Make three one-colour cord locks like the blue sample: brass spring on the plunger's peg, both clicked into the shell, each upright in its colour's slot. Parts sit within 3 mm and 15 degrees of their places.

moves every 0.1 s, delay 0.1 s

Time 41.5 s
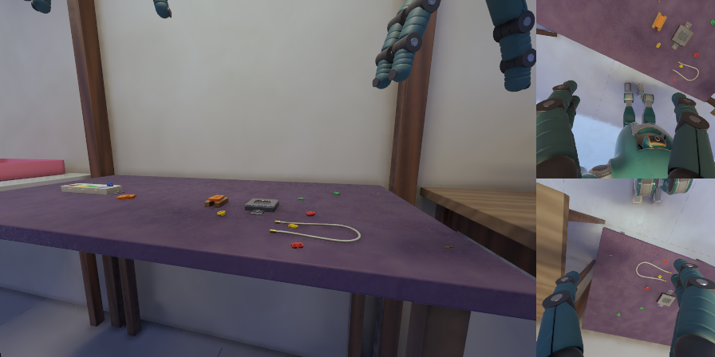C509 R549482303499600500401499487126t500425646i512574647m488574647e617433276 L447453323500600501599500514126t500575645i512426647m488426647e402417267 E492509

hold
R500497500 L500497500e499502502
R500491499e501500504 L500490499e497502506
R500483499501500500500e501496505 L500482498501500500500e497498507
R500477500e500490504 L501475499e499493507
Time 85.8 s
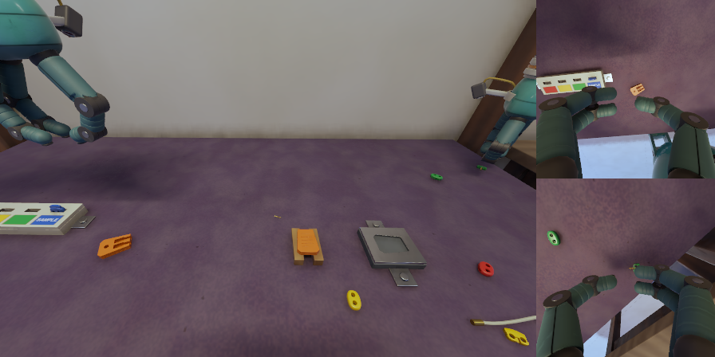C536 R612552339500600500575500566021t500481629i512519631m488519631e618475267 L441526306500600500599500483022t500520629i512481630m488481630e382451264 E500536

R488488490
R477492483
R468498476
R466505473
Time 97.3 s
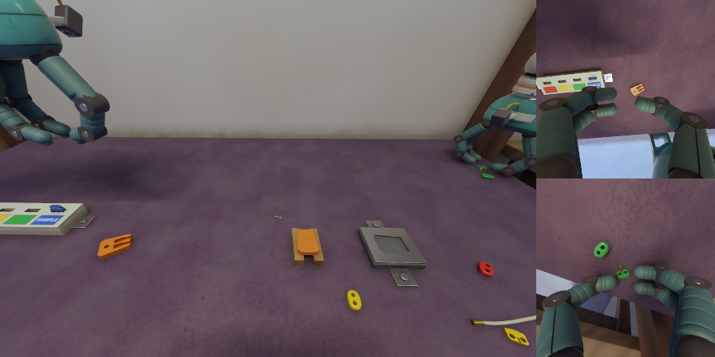C536 R616560344500600500455500589022t500480629i512519630m488519630e611483272 L441526306500600500599500483022t500520629i512481630m488481630e382451264 E500536

hold
R500501499500499500500
R501501499
R501501499500499500500
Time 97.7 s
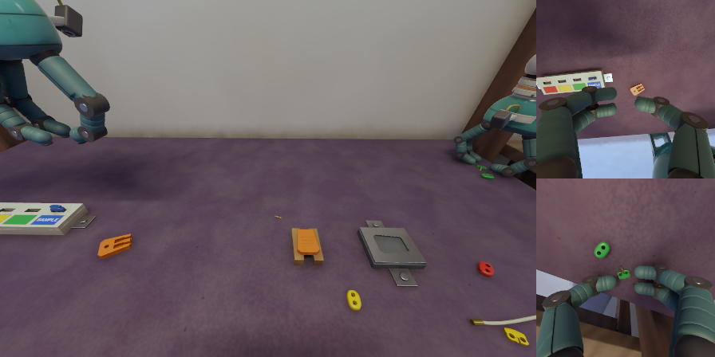C536 R617560343500600500454500589021t500480629i512519630m488519630e611483271 L441526306500600500599500483022t500520629i512481630m488481630e382451264 E500536

hold
R501500500m500501501
Rt500499501
hold
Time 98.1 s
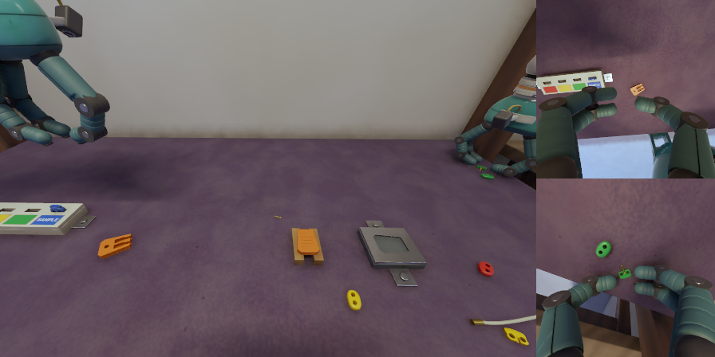C536 R617560343500600500454500589022t500480629i512519630m488519630e611483271 L441526306500600500599499483022t500520629i512481630m488481630e382451264 E500536

hold
R500501500t500505500i500495500m500495500
hold
Rm500495500
R500500500t500503500i500495500m500495500
Rt500503500i500495500m500495500
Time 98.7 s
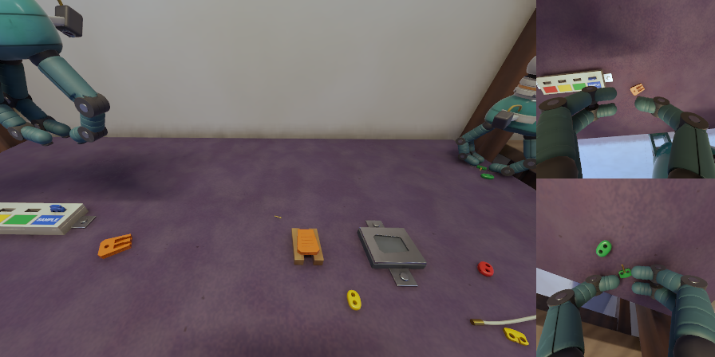C536 R617560343500600500454500589013t500484629i512515630m488515630e611483271 L441526306500600500599500483022t500520629i512481630m488481630e382451264 E500536

R500501500
Rt500499500i500499500m500501500
R500501500t500501499i500498499m500500499
Rt500502498i500498498m500499499
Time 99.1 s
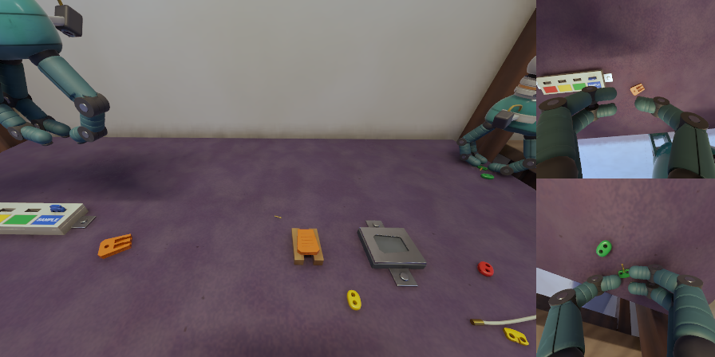C536 R617560343500600500454500589009t500485630i512512631m488511630e611483271 L441526306500600500599500483022t500520629i512481630m488481630e382451264 E500536

hold
Rt500503499i500497499m500498500
hold
Ri500496499m500499500
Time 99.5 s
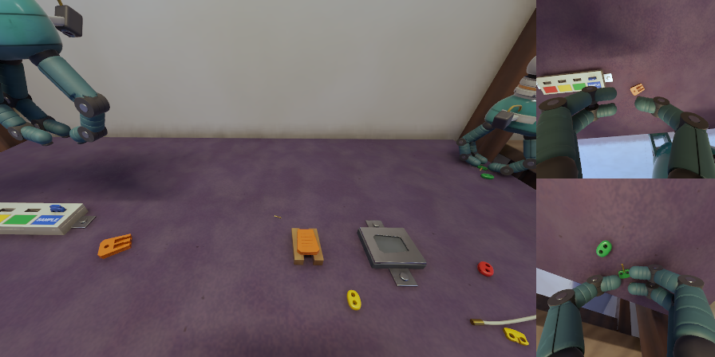C536 R617560343500600500454500589009t500486629i512512630m488510630e611483271 L441526306500600500599500483022t500520629i512481630m488481630e382451264 E500536

hold
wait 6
R498499500501489502500
R497499500502477504500
R496498499502473503500
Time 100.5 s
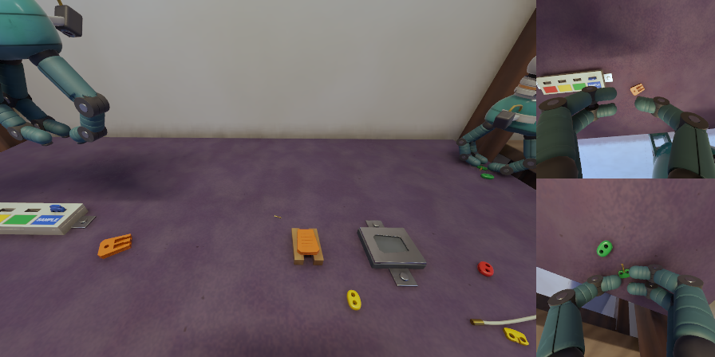C536 R616560343499600501448499586008t500486629i512512631m488509630e612483271 L441526306500600500599500483022t500520629i512481630m488481630e382451264 E500536

R494498497501472501500
R493499495501473500500
R494500493500475500500
R496500495500484500500
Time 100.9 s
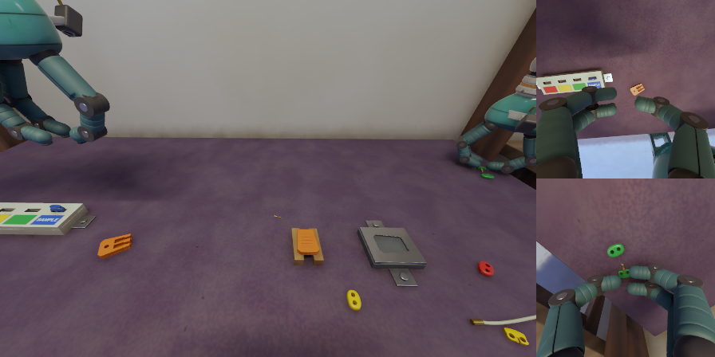C536 R614559342496600501419496558008t500486629i512512631m488509630e614483269 L441526306500600500599500483022t500520629i512481630m488481630e382451264 E500536

hold
hold
hold
R500500499500498500500t500503499i500495498m500499500
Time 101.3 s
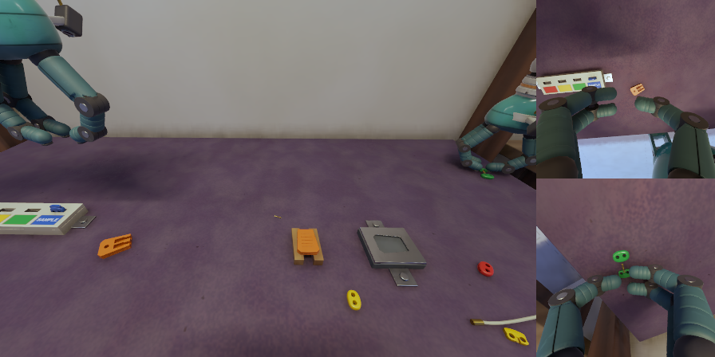C536 R613559341496600500411496546008t500486629i512512631m488509630e615483268 L441526306500600500599500483022t500520629i512481630m488481630e382451264 E500536

R499501499500496500500
R499501498
R499500497
R499500497
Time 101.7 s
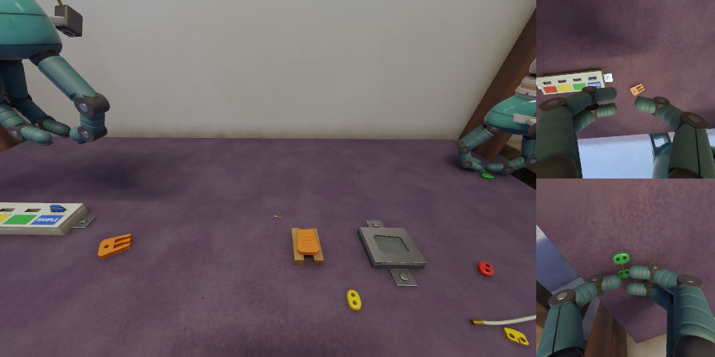C536 R613559340496600500410496543007t500486630i512512631m488508630e615483268 L441526306500600500599500483022t500520629i512481630m488481630e382451264 E500536

R499500497
R499500496
R499500496
R499500497
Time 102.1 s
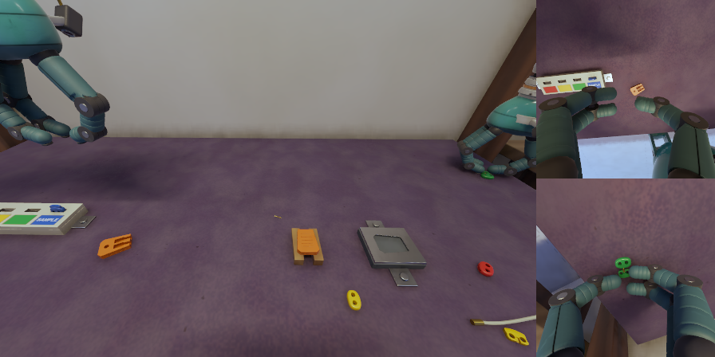C536 R612559338496600500410496543007t500486630i512512631m488508630e617482266 L441526306500600500599500483022t500520629i512481630m488481630e382451264 E500536

R499500497
R499500497
R499501497
R499501497
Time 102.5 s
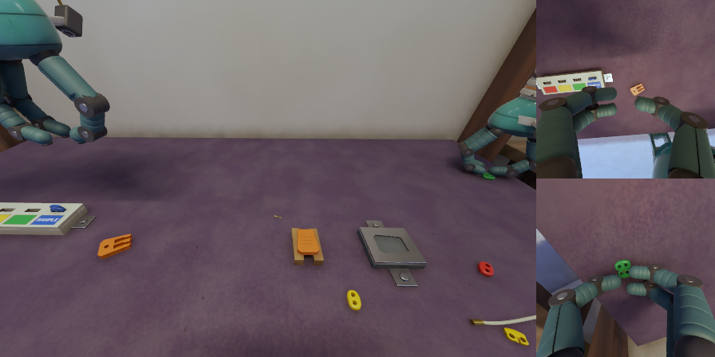C536 R612559337496600500410496543007t500486630i512512631m488508630e618482265 L441526306500600500599500483022t500520629i512481630m488481630e382451264 E500536

R499500497
R499500497
R499501497
R499501497
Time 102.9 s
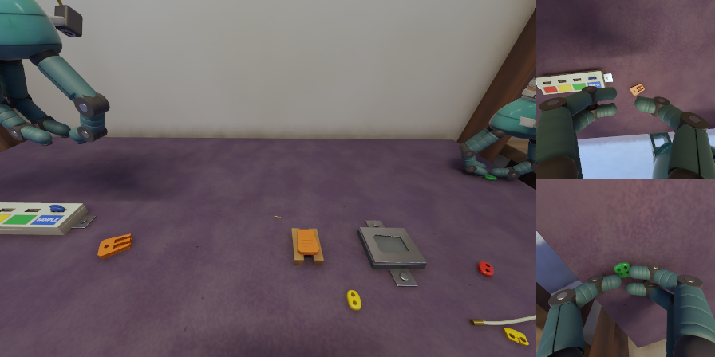C536 R611559336496600500410496543007t500486630i512512631m488508630e619482264 L441526306500600500599500483022t500520629i512481630m488481630e382451264 E500536

R500501497
R500500498
hold
hold
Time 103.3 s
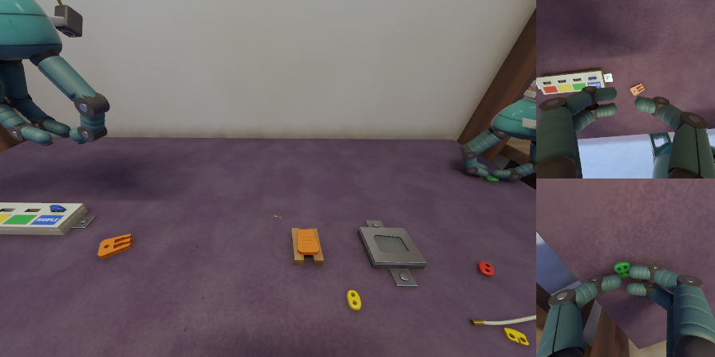C536 R611559335496600500410496543007t500486630i512512631m488508630e620482263 L441526306500600500599500483022t500520629i512481630m488481630e382451264 E500536

hold
hold
hold
Ri500495497
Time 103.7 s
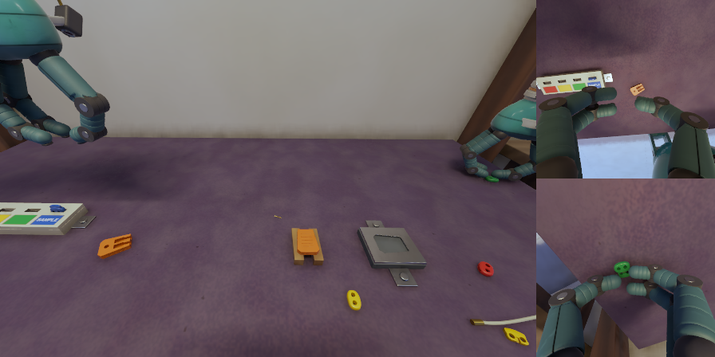C536 R611559335496600500410496543007t500486630i512512631m488508630e620482263 L441526306500600500599500483022t500520629i512481630m488481630e382451264 E500536

Rt500502499i500498499
Rt500499500i500501500
Rt500498500i500502500m500502500
Rt500497500i500503500m500504500
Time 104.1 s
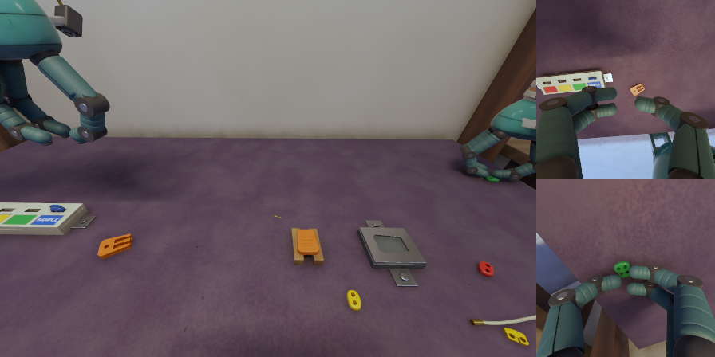C536 R611559335496600500410496543008t500486630i512512631m488508630e620482263 L441526306500600500599500483022t500520629i512481630m488481630e382451264 E500536

Rt500493500i500507500m500510500
Rt500491500i500509500m500512501
Rt500493500
hold
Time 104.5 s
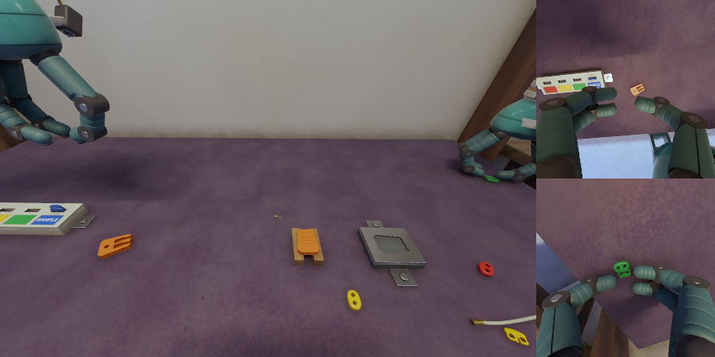C536 R611559335496600500410496543023t500478630i512519631m488518630e620482263 L441526306500600500599500483022t500520629i512481630m488481630e382451264 E500536

Rt500498500
hold
Rm500501500
hold
R500499500t500501500
R500497500500499500500
R500495499500487500500
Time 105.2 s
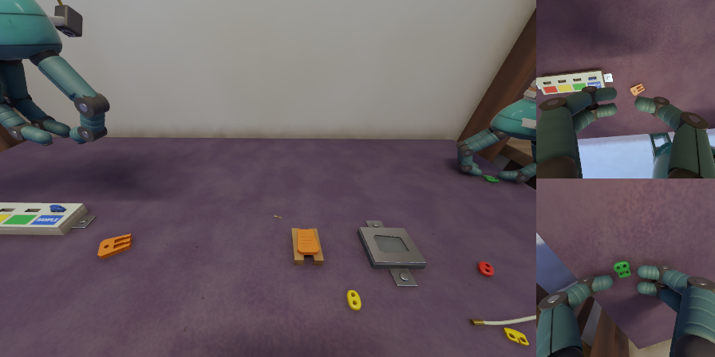C536 R611559335496600500410496543030t500475630i512522631m488522631e620482263 L441526306500600500599500483022t500520629i512481630m488481630e382451264 E500536

R500496498501468500500t500501500
R500498498501456500500
R500499498501452500500
R499500498502451500500
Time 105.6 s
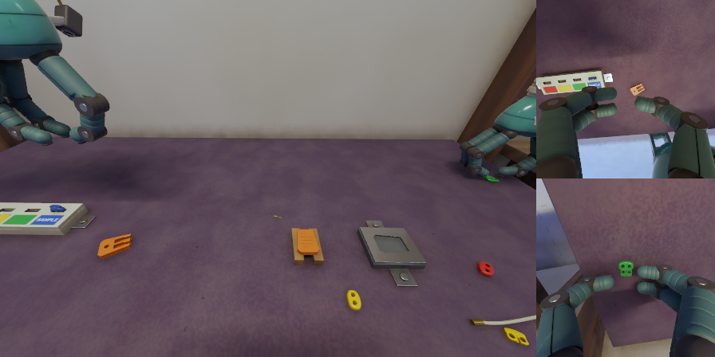C536 R611558334496600499400496505029t500477630i512522631m488522631e620481263 L441526306500600500599500483022t500520629i512481630m488481630e382451264 E500536

R499500497502452500500
R500501497502452499500
R500501497502451499500
R500502497501452499500
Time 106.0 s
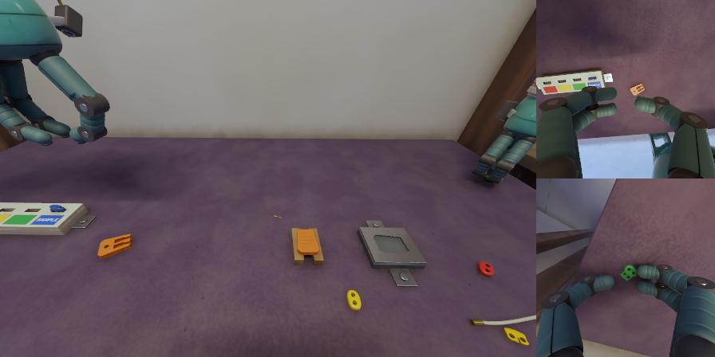C536 R611558333497600499422497438028t500477630i512522631m488522631e621480262 L441526306500600500599500483022t500520629i512481630m488481630e382451264 E500536

R500502498502452498500
R500504499502464499500
R500505499
R499505499500496500500
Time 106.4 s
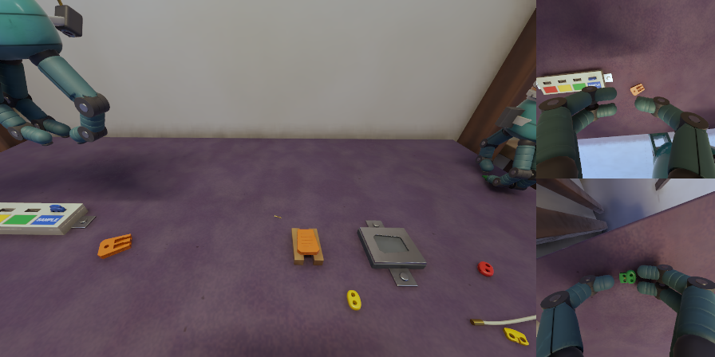C536 R611559332500600500475500403028t500477630i512522631m488522631e622480261 L441526306500600500599500483022t500520629i512481630m488481630e382451264 E500536

hold
R500501500
hold
Ri500499500m500499500
R500500500495501501500t500505500i500495500m500495500
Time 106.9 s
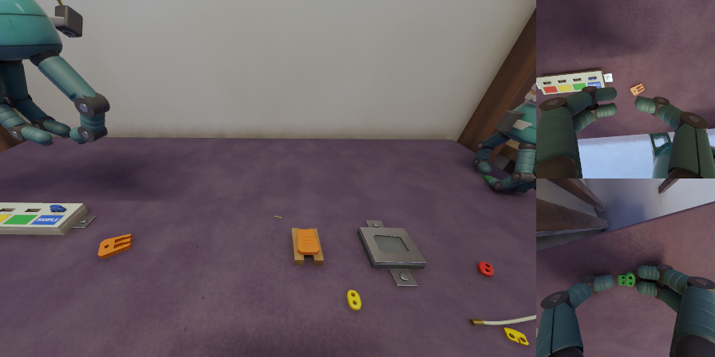C536 R611560332500600500479500402028t500477630i512522631m488522631e622481261 L441526306500600500599500483022t500520629i512481630m488481630e382451264 E500536

R500499500488501503500
R499499500488501503500i500495500m500495500
R499500500493500501500t500503500i500495500m500495500
Ri500495500m500495500
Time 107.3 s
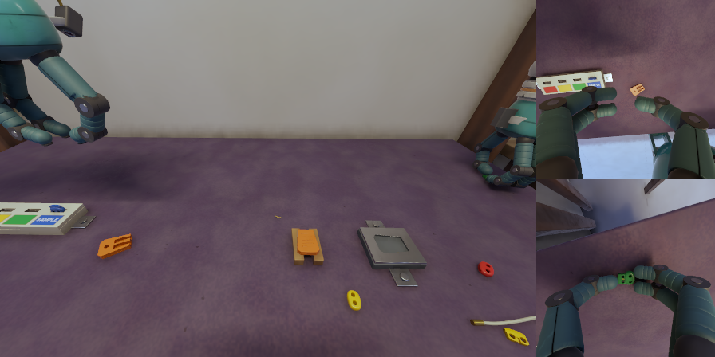C536 R611559332497599487478487403018t500482629i512517631m488517631e616482267 L441526306500600500599500483022t500520629i512481630m488481630e382451264 E500536

R500500499500500500500t500502500i500495500m500495500
R500500500501500500500t500503501i500495500m500495500
R500500500502500500500t500504500i500495500m500495500
R500500500502500499500t500504500i500495500m500495500
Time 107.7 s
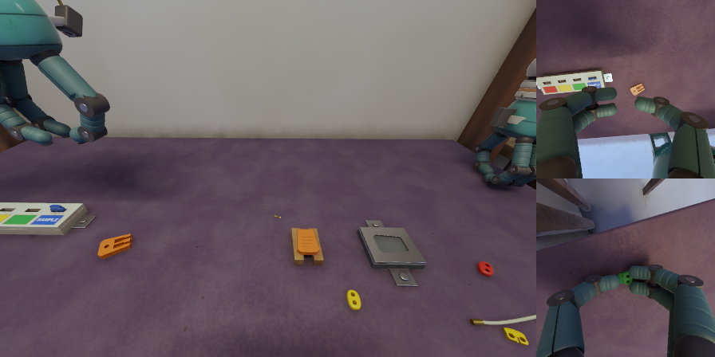C536 R611559332497599487478487403010t500484629i512512631m488512631e615482268 L441526306500600500599500483022t500520629i512481630m488481630e382451264 E500536

R500501500502500499500t500502498i500498498m500498498
R500501500503500500500t500507495i500494496m500494496
R500502500503500500500t500512492i500490493m500490493
R501501500502500499500t500513492
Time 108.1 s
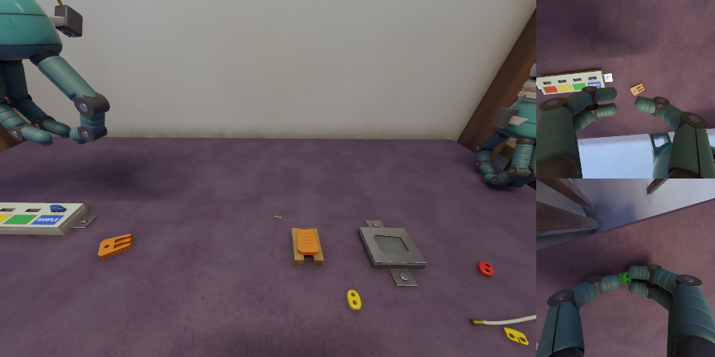C536 R611559332498600491478491403010t500485629i512511631m488511631e617482266 L441526306500600500599499483022t500520629i512481630m488481630e382451264 E500536

R500501500502500499500t500514492i500488494m500488494
R500501500503500500500
R500501499503500500500t500513492
R500501499502500499500i500488493m500488493
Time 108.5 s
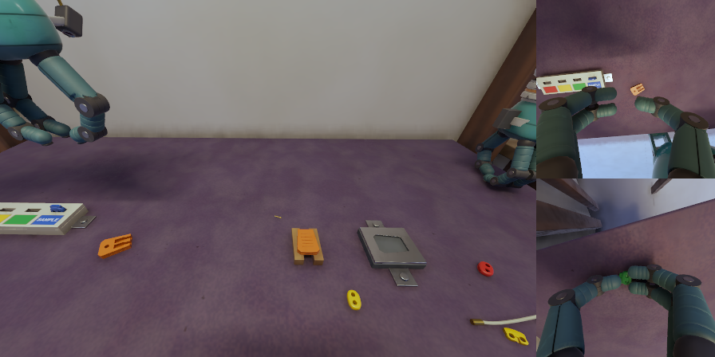C536 R611559332499600495478494403008t500486629i512511631m488511631e619481264 L441526306500600500599499483022t500520629i512481630m488481630e382451264 E500536

R500501500502500499500
hold
hold
hold
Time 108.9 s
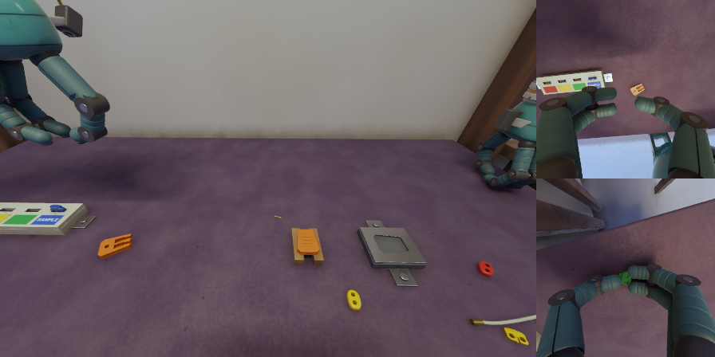C536 R610559332500600497478497402008t500486629i512511631m488511631e621481263 L441526306500600500599500483022t500520629i512481630m488481630e382451264 E500536

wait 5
Rt500508495i500493496m500493496
Rt500501499i500499499m500499499
Rt500499500i500501500m500501500
Rt500497500i500503500m500503500
Rt500496500i500504500m500504500
Rt500493501i500508500m500508500
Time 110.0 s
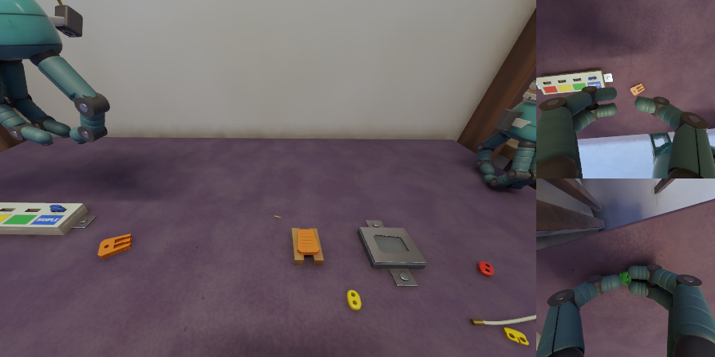C536 R610559332500600497478497402010t500485629i512512631m488511631e621481263 L441526306500600500599500483022t500520629i512481630m488481630e382451264 E500536

Rt500496500m500507500
R500500500
hold
hold
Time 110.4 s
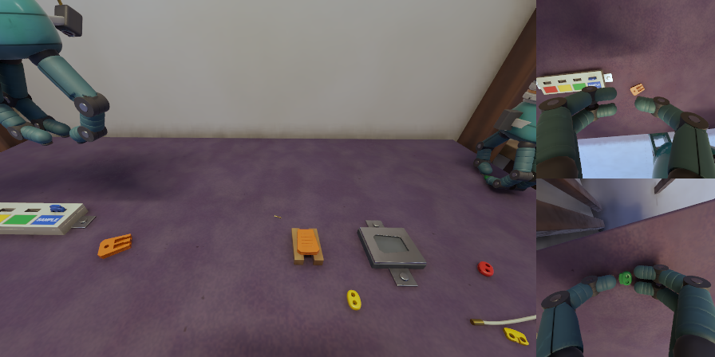C536 R610560332500600497478497402022t500479629i512519631m488519631e621481263 L441526306500600500599500483022t500520629i512481630m488481630e382451264 E500536

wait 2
R500499500
R500497500
R501495500500507500500
R500496499500524499500
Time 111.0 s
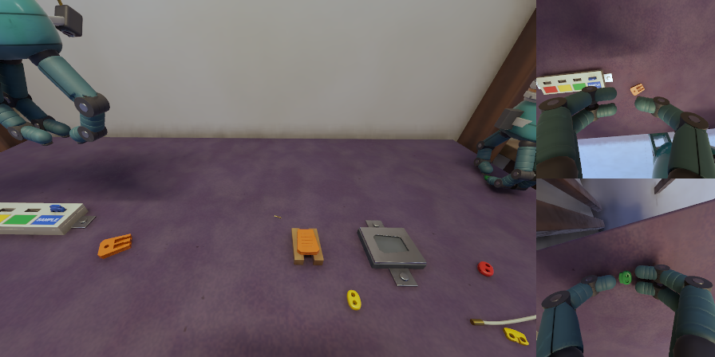C536 R611559332500600497477497403024t500479629i512519631m488520631e621480263 L441526306500600500599500483022t500520629i512481630m488481630e382451264 E500536

R500497498500538499500
R500499498500543499500
R500500498500544499500
R500501498501544499500
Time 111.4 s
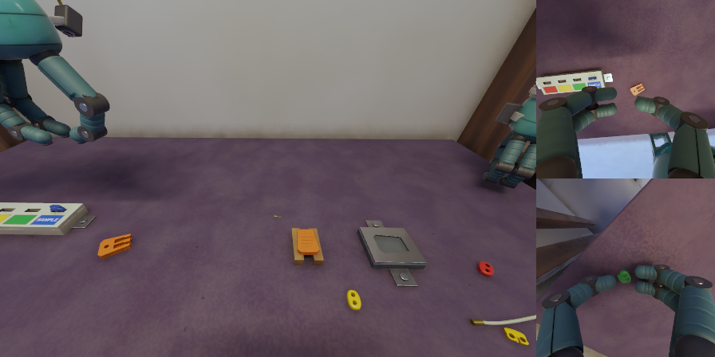C536 R611558331499600498430498429024t500479629i512519631m488520631e622480262 L441526306500600500599500483022t500520629i512481630m488481630e382451264 E500536

R500502498501544499500
R500503498500544499500
R500503498500537499500
R500504499501520500500
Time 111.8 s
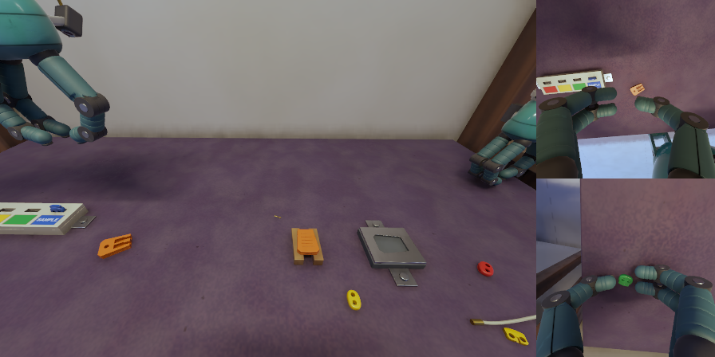C536 R611559330500600499401500485024t500479629i512519631m488520631e623480260 L441526306500600500599500483022t500520629i512481630m488481630e382451264 E500536

R500505500501506500500
R500503500500501500500
R500501500
hold
hold
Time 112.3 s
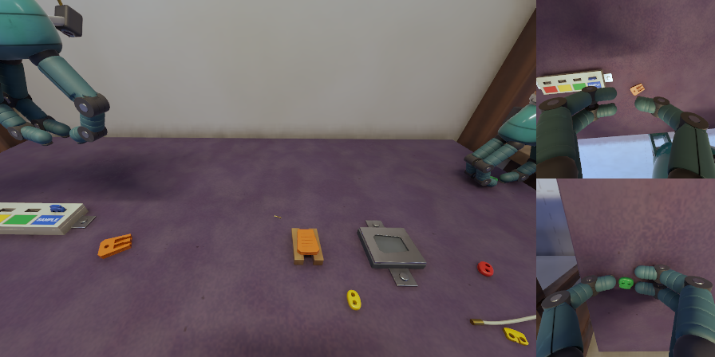C536 R610560330500600500400500496023t500479629i512519631m488519631e623481260 L441526306500600500599500483022t500520629i512481630m488481630e382451264 E500536

Rt500506500i500495500m500495500
hold
R501501499i500495500m500495500
Rt500503500i500495500m500495500
Rt500498500i500495500m500499500
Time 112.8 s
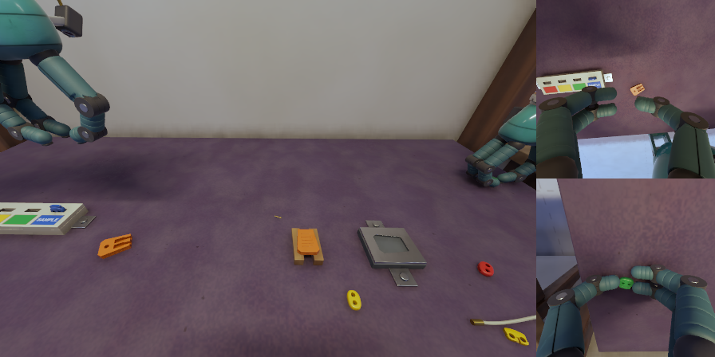C536 R611560330500600500400500496014t500484629i512515631m488516631e623481260 L441526306500600500599499483022t500520629i512481630m488481630e382451264 E500536

R500501500i500495500
Ri500495500m500501500
R500500500i500495500
Ri500495500
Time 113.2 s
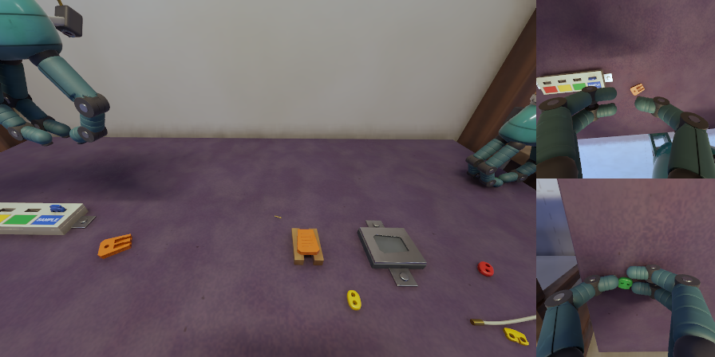C536 R611560330500600500400500496013t500482629i512509631m488515631e623481260 L441526306500600500599499483022t500520629i512481630m488481630e382451264 E500536

Rt500502500i500500499m500499500
Rt500505499i500499499m500496499
R500501500t500505498
hold
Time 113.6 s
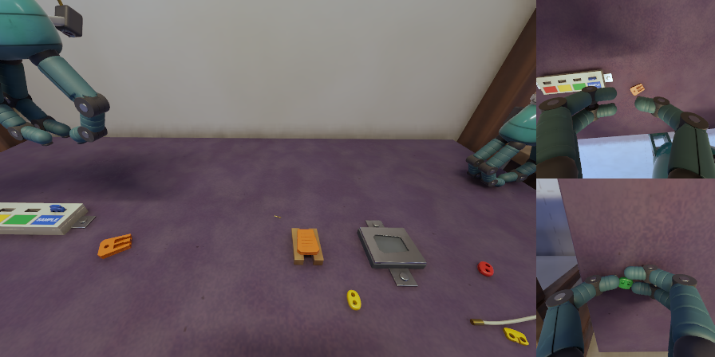C536 R611560330500600500400500496009t500484629i512507630m488515631e623481260 L441526306500600500599500483022t500520629i512481630m488481630e382451264 E500536

Rt500503499i500499500m500496499
hold
hold
R500499500 Lt500499500i500501500
R500496500 Lt500497499i500502499m500502499
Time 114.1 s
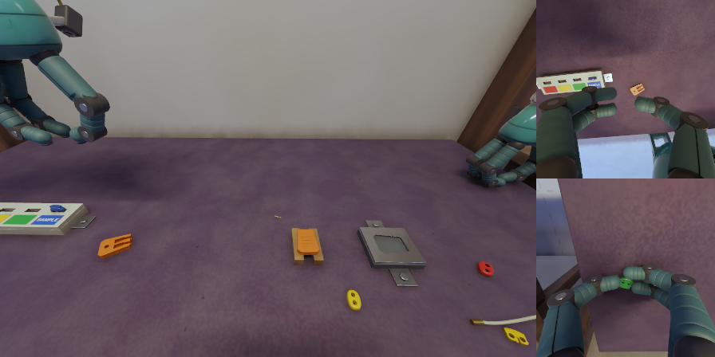C536 R611560330500600500400500496008t500485629i512506630m488514631e623481260 L441526306500600500599500483022t500520629i512481630m488481630e382451264 E500536

R498490500500499500500m500496498 Lt500499500i500501500m500501500
R493483500501497500500
R482477499504491499500
R472474498507484498500
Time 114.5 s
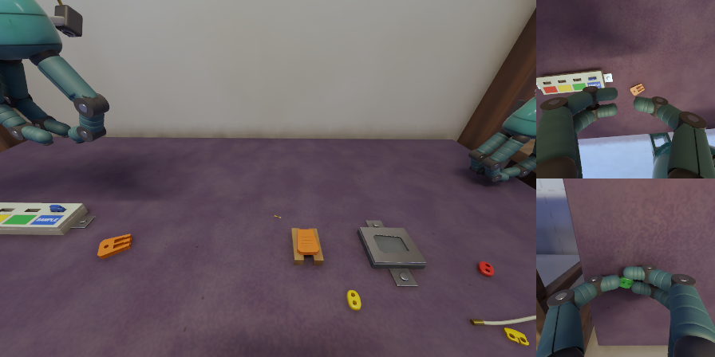C536 R609556330500600501400500494008t500485629i512506630m488515631e624479259 L441526306500600500599500483019t500519629i512482630m488482630e382451264 E500536

R461474496508479499500
R455478495509476499500t500502499
R451482495510474500500
R451485496511474501500
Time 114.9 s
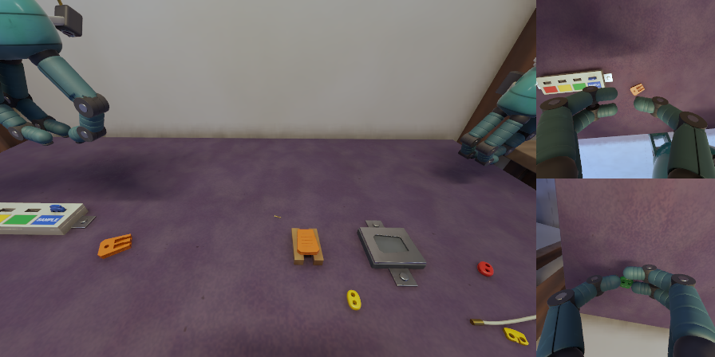C536 R594545329500599513406505466008t500485629i512506630m488515631e627474256 L441526306500600500599500483019t500519629i512482630m488482630e382451264 E500536

R451487496511474503500
R450488496510474504500
R449490496510474504500
R449491496509475505500
